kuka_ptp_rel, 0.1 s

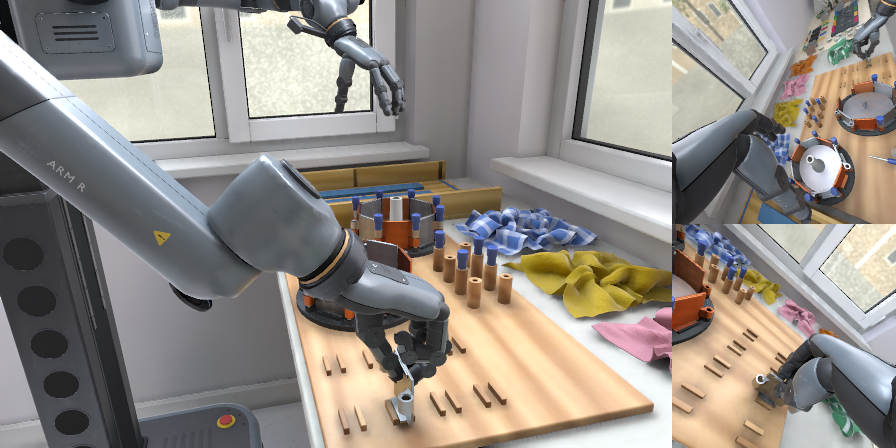R joints -36 80 -15 92 -14 3 89, 383 -543 70, 8 -1 -100, 100 -3 8, 0, tips 17 39 122, 24 53 124, 6 53 123, -13 40 63. L joints 76 55 -76 105 -106 47 -158, 499 -30 274, 1 -1 -100, -65 76 -1, 96, tips 17 13 122, 29 -106 123, 6 -107 125, -18 -107 121. Torso joints 757. Base. Camera 236 -916 368, 20 92 -34, 97 -23 -4

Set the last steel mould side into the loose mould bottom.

R: PTP_REL {A1 -0.44, A2 0.90, A3 0.78, A4 -0.39, A5 -0.44, A6 3.16, A7 -1.29}
L: PTP_REL {A1 0.02, A2 -0.09, A3 -0.01, A4 -0.09, A5 0.00, A6 0.03, A7 -0.01}
